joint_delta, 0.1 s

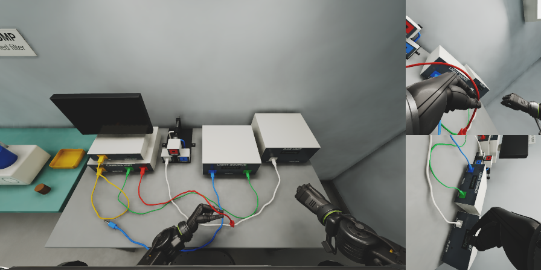R joints -66 64 14 131 -36 -27 30, 333 -372 1021, 58 -50 -64, 64 76 -1, 0, tips 12 34 103, 15 43 105, 5 37 57, -8 35 50, -18 34 46. L joints -27 12 -28 99 -51 34 132, 266 -61 1001, -4 -100 5, -100 4 -6, 0, tips 13 -34 106, 13 -46 106, 5 -38 52, -8 -36 47, -18 -35 43. Torso joints 923. Base. Head 0 50. Camera 127 -2 1590, 65 0 -76, 0 -100 0

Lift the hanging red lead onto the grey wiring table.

R502500498500499499500500t501504500i500497499m500500499r500500500l500500500 L510499475490521481472501t502479492i504521491m500501501r499501500l501501501 B500500500
